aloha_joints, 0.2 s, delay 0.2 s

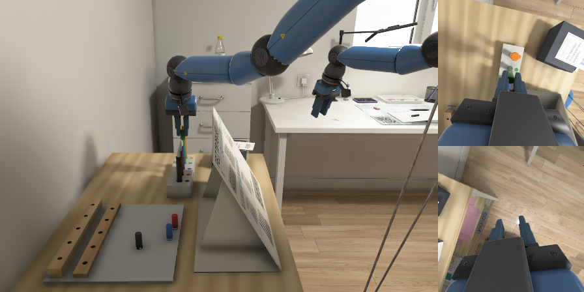R joints -28 40 47 -4 -69 3, 656 80 980, 30 10 -95, 43 -90 5, 34. L joints 42 39 46 12 -75 -53, 562 592 959, 27 -3 -96, -14 -99 -1, 15. Torso joints 831. Base. Camera -605 642 1345, 93 -14 -35, -14 -99 1
[0.738, 0.680, 0.807, 0.214, -1.306, -0.921, 0.16, -0.495, 0.704, 0.822, -0.065, -1.209, 0.052, 0.37, 0.831, 0.000, 0.000, 0.000]

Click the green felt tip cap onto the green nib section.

[0.737, 0.686, 0.799, 0.214, -1.315, -0.918, 0.32, -0.495, 0.704, 0.823, -0.065, -1.210, 0.052, 0.37, 0.831, 0.000, 0.000, 0.000]
